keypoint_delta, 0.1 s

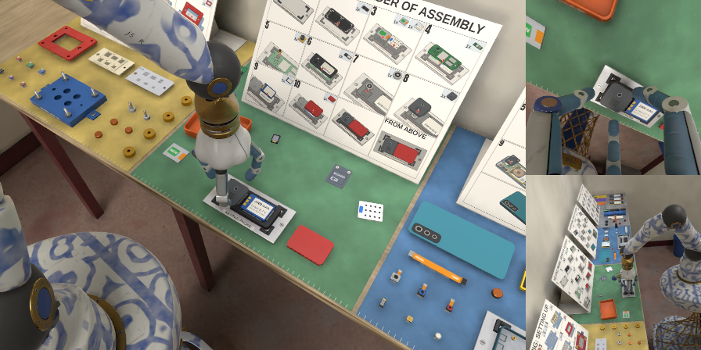R -69 594 418, 0 100 0, 83 0 -56, 62, tips 0 -39 146, 34 20 147, -33 20 147. Base. Camera 647, -1 81 59, 100 1 0

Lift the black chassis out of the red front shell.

R500503500504500498496500503t500500500i500500500m500500500 B500500500
